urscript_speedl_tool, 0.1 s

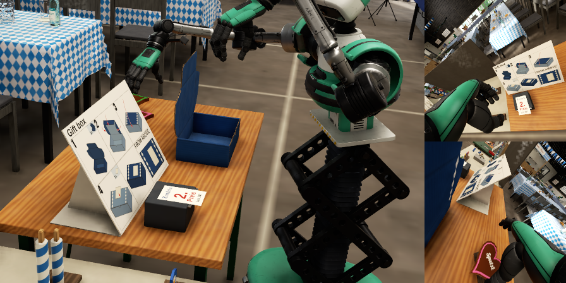R -173 647 1881, 1 100 -1, -51 0 -86, 96, tips 15 -30 113, 21 122 113, 4 123 114, -13 124 110, -29 120 89. L 73 355 1321, 1 100 -1, 99 -1 16, 31, tips 15 -24 124, 21 -71 126, 4 -70 125, -12 -71 122, -27 -73 109. Base. Camera 811, 3 40 91, 100 -8 0

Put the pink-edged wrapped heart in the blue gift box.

speedl(in_tool([-0.096, 0.050, 0.138, -0.01, 0.00, -0.20]), a=5) # right
rq_move(0) # right
set_thumb([0.000, 0.000, 0.000]) # right
set_index([0.000, 0.000, 0.000]) # right
set_middle([0.000, 0.000, 0.000]) # right
set_ring([0.000, 0.000, 0.000]) # right
set_little([0.000, 0.000, 0.000]) # right
speedl(in_tool([0.000, 0.000, 0.000, 0.00, 0.00, 0.00]), a=5) # left
rq_move(171) # left
set_thumb([0.000, 0.000, 0.000]) # left
set_index([0.000, 0.000, 0.000]) # left
set_middle([0.000, 0.000, 0.000]) # left
set_ring([0.000, 0.000, 0.000]) # left
set_little([0.000, 0.000, 0.000]) # left
set_base([0.000, 0.000, 0.00])
